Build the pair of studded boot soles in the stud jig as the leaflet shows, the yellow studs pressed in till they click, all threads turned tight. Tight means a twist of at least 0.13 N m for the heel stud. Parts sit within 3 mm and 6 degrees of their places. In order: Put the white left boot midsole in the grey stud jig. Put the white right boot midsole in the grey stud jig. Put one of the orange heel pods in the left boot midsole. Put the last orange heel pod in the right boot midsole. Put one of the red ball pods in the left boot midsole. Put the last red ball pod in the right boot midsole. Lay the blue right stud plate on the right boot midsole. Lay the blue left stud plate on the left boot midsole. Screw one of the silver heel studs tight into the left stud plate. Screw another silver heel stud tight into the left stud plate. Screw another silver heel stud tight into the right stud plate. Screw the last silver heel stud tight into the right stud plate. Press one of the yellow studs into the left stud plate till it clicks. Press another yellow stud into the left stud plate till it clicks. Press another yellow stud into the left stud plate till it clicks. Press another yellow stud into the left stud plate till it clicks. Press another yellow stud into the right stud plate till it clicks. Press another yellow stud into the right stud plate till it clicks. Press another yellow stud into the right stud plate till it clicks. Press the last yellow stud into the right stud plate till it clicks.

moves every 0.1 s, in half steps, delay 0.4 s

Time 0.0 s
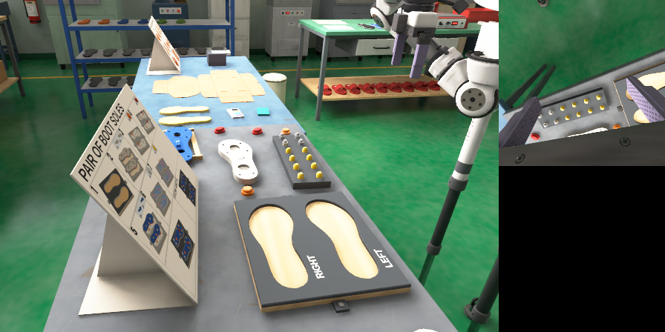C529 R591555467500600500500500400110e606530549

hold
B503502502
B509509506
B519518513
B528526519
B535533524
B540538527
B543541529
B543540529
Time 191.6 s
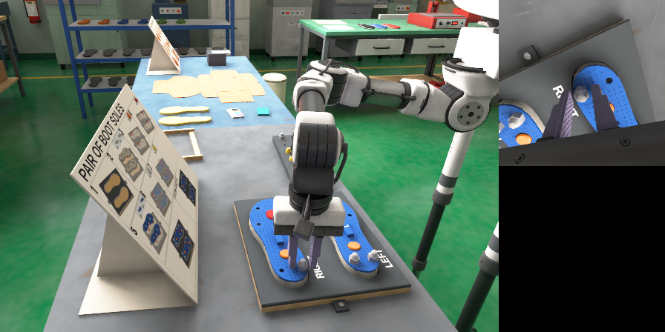C529 R525619373500600500402500480025e543562461

R500500500502376499500
R500500500500376500500
R500500500500376500500
R500500500500376500500
R502500499500384500475
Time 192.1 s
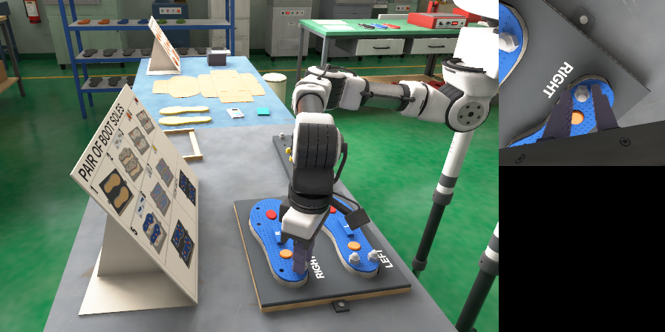C529 R525619373500600500473500404025e543564460

R500500500500426500500
R498500501500470500500
hold
hold
hold
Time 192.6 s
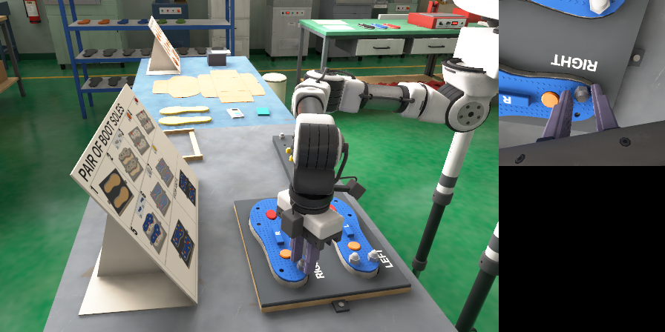C529 R525619373500600500564500423025e543566461

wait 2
R500500500500546500500
R500500500500592500500
R500500500500616500500
R500500500500618500500e501498502
R500500500500620500500
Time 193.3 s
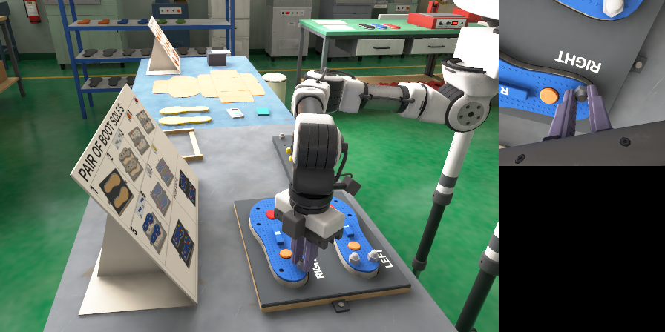C529 R525619373500600500564500423016e543566461

R500500500500620500500
R500500500500618500500
R500500500500618500500
R500500500500618500500
R500500500500618500500
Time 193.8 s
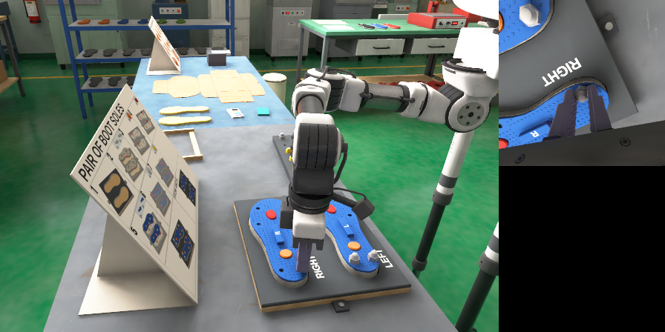C529 R525619373500600500468500405016e543564461

R500500500500618500500
R500500500500618500500
R500500500500620500500
R500500500500620500500
R500500500501618502500e502492499
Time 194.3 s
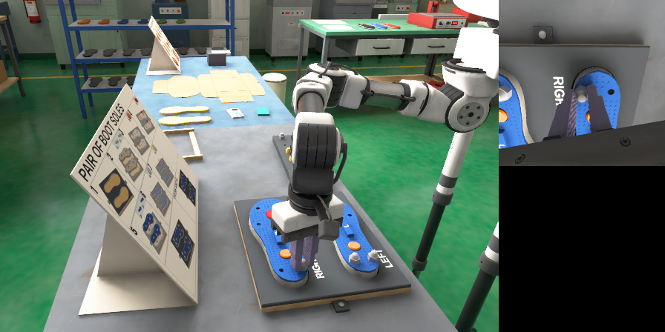C529 R525619373500600500402500479016e543561461

R500500500501618502500
R500500500500618500500
R500500500500618500500
R500500500500618500500
R500500500500620500500
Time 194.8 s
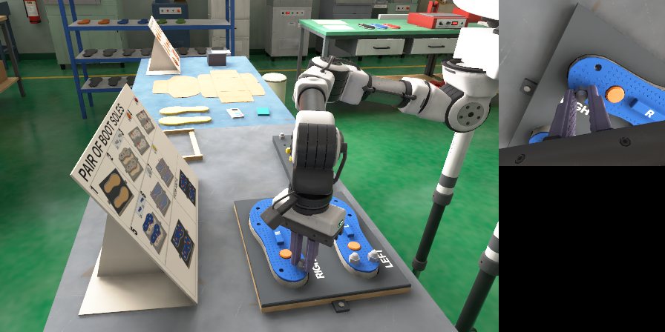C529 R525619373500600500433500574016e544559461

R500500500500620500500
R500500500500620500500
R500500500500620500500
R500500500500614500500
R500500500500576500500
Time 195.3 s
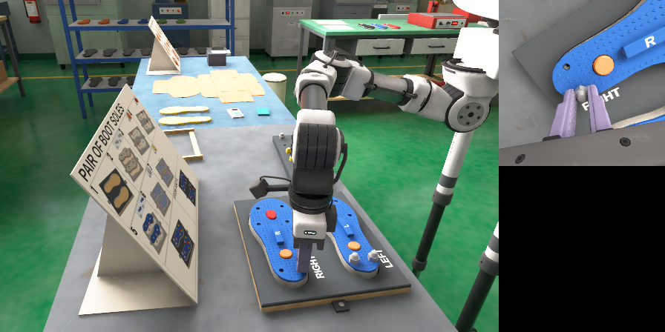C529 R525619373500600500530500596016e545554460

R500500500500534500500
hold
hold
R500500500500502500510
R500500500500502500509
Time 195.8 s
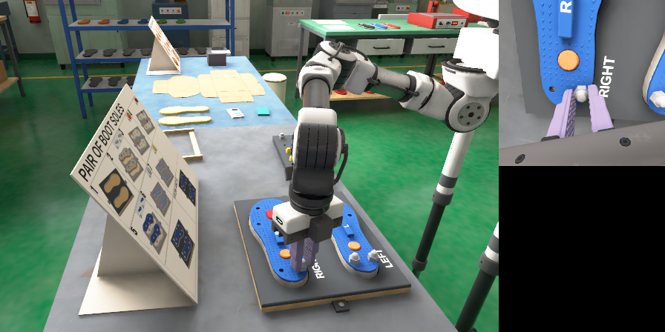C529 R525619373500600500591500542018e546551460

hold
hold
hold
hold
hold
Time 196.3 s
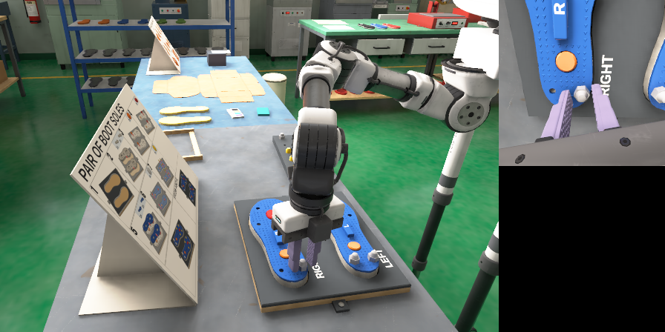C529 R525619373500600500591500541028e546551460

hold
R500476500
R501452506500496500500
R501442539500482500500
R501456577500466500500e501484577
R502476606502454499500e496512606
R503492616502448499500e498526616
R503500621502446499500
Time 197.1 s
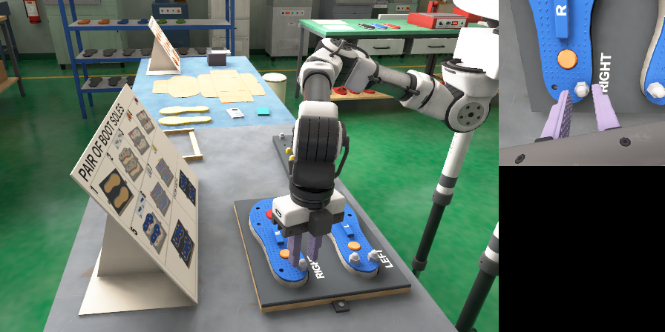C529 R525613374500600500590500543027e547547463

R502500623500444500500
R504502624500444500500
R502502625502444499500
R503502623502446499500
R503500621501446497503
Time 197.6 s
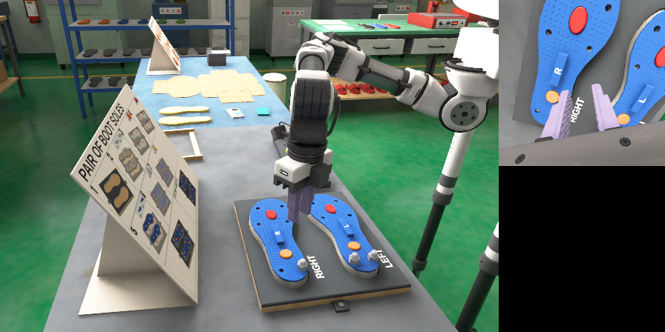C529 R525608401499600500565500576027e548550491

R503502623501446497500e552528599
R502500623502444499500e556532593
R503502623502444499500e563530590
R503500623502444499500
R503500623502446499500
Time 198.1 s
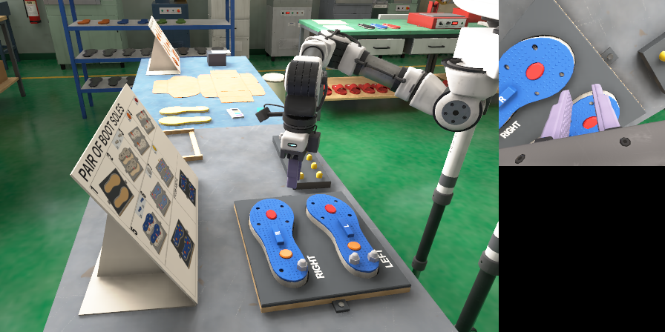C529 R526608432500600499522501598027e560554519

R503500623500446500500
R503500623499444498500
R503500623502444499500
R503500623502444499500e580498546
R503500621500444500500e582492541
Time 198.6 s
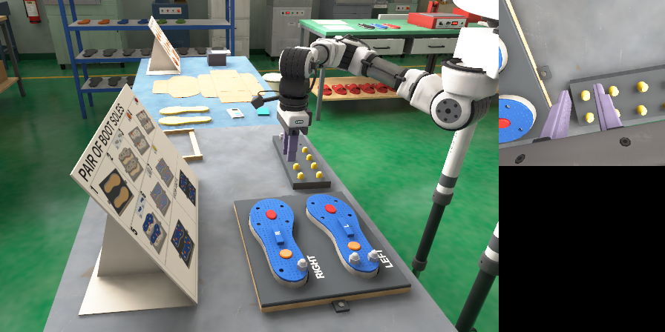C529 R527608464500600500474500596030e577561540

R503500623500444500500
R503504621502446499500e569506529
R503510616502448499500e562508523
R503520607502452499500e552518520
R503536576500466500500e536526514
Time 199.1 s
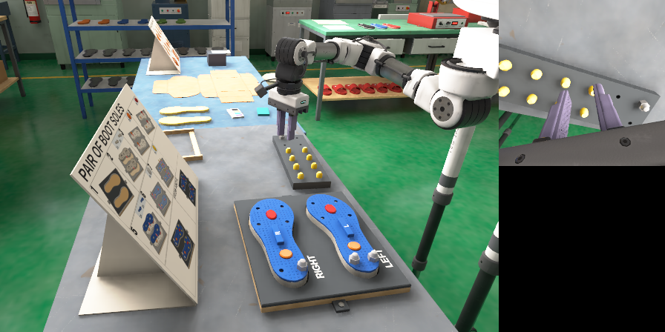C529 R527608495500600499431500573030e598564553

R501544539500480500500
R500534513
hold
hold
hold
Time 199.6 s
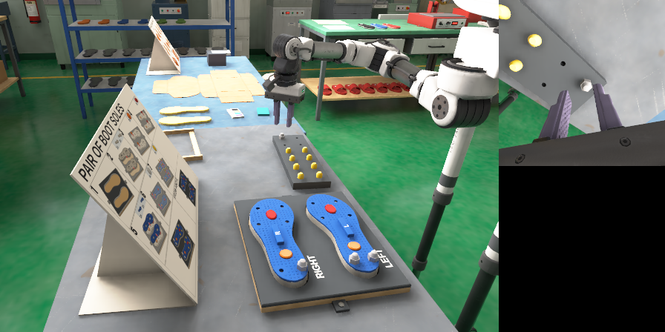C529 R528615520500600499409500541030e609568557

R501514497
R501526497
R502532499
R500528500
R500518500
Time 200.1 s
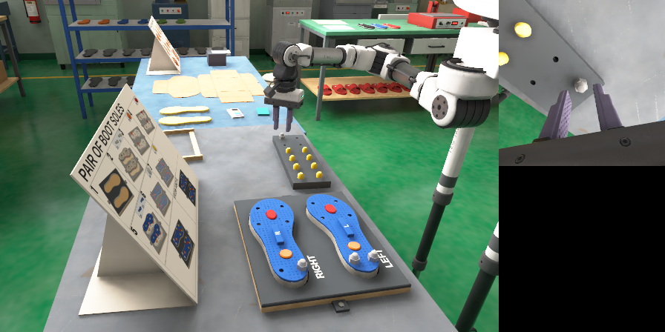C529 R528618520500600500408500540030e609569557

hold
hold
R500500500500500500470
hold
hold
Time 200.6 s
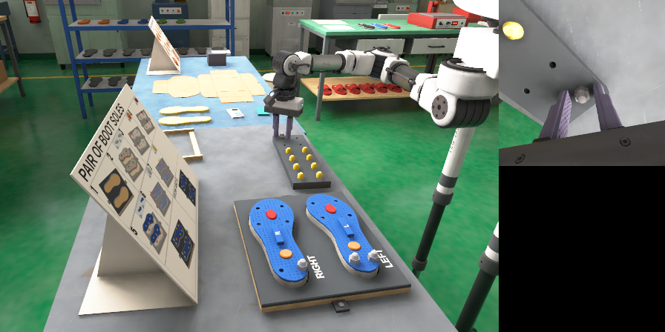C529 R528623520500600500408500540030e609572558

hold
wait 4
R500474500
R501448497500498500500
R498424481500490500500
R496418460500478500500e478442486
